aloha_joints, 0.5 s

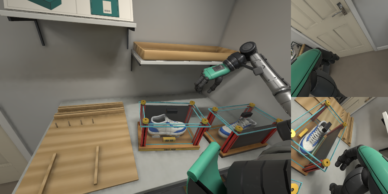R joints 132 108 -94 76 109 -100 -81, 310 -637 239, 17 -13 -98, 60 80 0, 37, tips 15 21 124, 23 73 125, 6 73 125, -10 40 66, -21 39 60. L joints 93 74 -33 96 80 -107 15, 443 427 421, 0 1 -100, -100 0 0, 96, tips 15 12 123, 21 -106 124, 4 -106 125, -13 -107 122, -28 -104 102. Torso joints 240. Base. Head -42 26. Camera 127 -61 494, 61 -60 -52, -66 -75 9
[1.625, 1.286, -0.581, 1.677, 1.402, -1.875, 0.267, 1.00, 0.015, 0.012, 0.123, 0.021, -0.106, 0.124, 0.004, -0.106, 0.125, -0.013, -0.107, 0.122, -0.028, -0.104, 0.102, 2.311, 1.884, -1.641, 1.333, 1.897, -1.742, -1.411, 0.39, 0.015, 0.021, 0.124, 0.023, 0.073, 0.125, 0.006, 0.073, 0.125, -0.010, 0.040, 0.066, -0.021, 0.039, 0.060, 0.240, 0.000, 0.000, 0.000, -0.728, 0.451]

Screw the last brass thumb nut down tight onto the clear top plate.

[1.625, 1.287, -0.581, 1.678, 1.403, -1.875, 0.267, 1.00, 0.015, 0.012, 0.123, 0.021, -0.106, 0.124, 0.004, -0.106, 0.125, -0.013, -0.107, 0.122, -0.028, -0.104, 0.102, 2.247, 1.781, -1.723, 1.296, 2.005, -1.767, -1.261, 0.39, 0.015, 0.021, 0.124, 0.023, 0.073, 0.125, 0.006, 0.073, 0.126, -0.010, 0.040, 0.066, -0.021, 0.039, 0.060, 0.240, 0.000, 0.000, 0.000, -0.728, 0.451]
